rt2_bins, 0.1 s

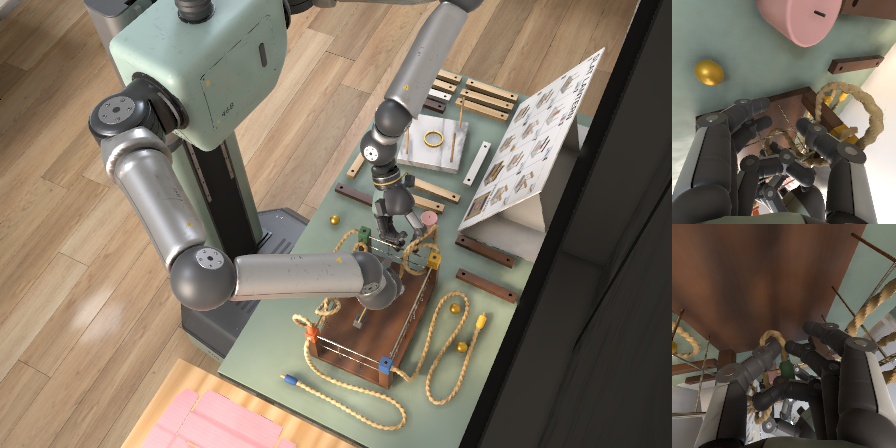R 501 -60 64, -26 45 -86, -96 -23 17, 3, tips 0 -12 146, 23 30 147, 0 8 146, -23 -21 97. L 497 36 71, 50 -31 -81, 87 17 47, 27, tips 0 24 144, 23 -24 146, 0 -21 147, -23 22 98. Base. Camera 905 -639 1442, -35 39 -85, 81 59 -6

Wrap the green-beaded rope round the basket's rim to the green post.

0 128 128 128 128 128 128 255 128 128 128 128 128 128 128 128 128 128 128 128 128 128 128 128 128 128 199 128 128 128 128 128 128 128 128 128 128 128 128 128 128 128
